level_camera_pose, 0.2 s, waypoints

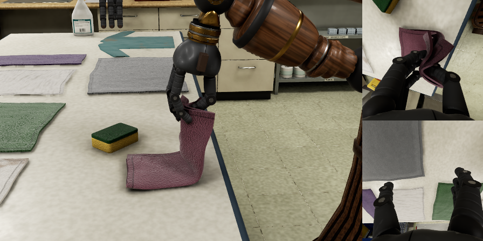R -201 199 1320, 0 100 0, 8 0 -100, 126, tips 0 -75 145, 23 74 147, 0 74 147, -23 74 147. L 4 308 815, -23 97 -3, 96 23 13, 3, tips 0 13 145, 23 2 145, 0 -7 148, -23 6 142. Camera 433, 0 37 93, 100 1 0
R450550580500600500508500400126t500500500i500500500m500500500r500500500 L501577454477597497596523513003t500500500i500500500m500500500r500500500

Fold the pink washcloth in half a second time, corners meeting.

L493577453487599498598513516000t500470482i500513492m500523488r500508495
